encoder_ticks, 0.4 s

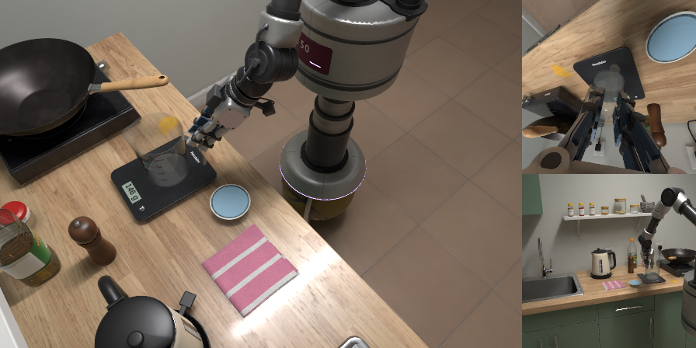R joints -24 45 105 -72 34 127, 577 91 153, 45 -38 -81, 64 77 0, 22. Torso joints 228. Camera 825 610 847, -34 -43 -83, -77 63 -1
1779,2559,3246,1229,2432,3493,22,228

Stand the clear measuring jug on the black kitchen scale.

1780,2560,3245,1233,2430,3489,38,228
